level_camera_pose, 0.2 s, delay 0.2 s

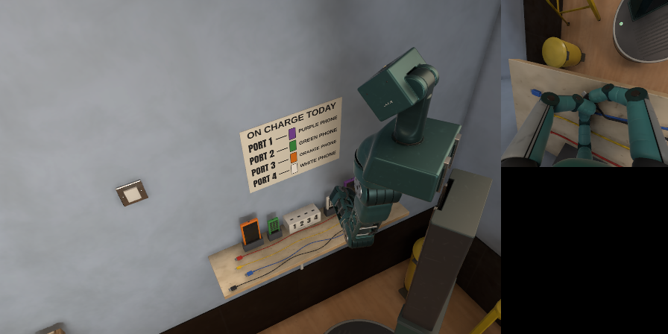R 384 1279 1048, 38 93 1, -93 38 -1, 9, tips 0 9 127, 14 8 137, -12 7 137. Base. Camera 1285, -8 65 76, 99 12 0
R596820512538593501407538499009t500500500i500500500m500500500 B500500500

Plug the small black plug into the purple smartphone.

R596820512538593501407538499024t500471510i504502499m494503499
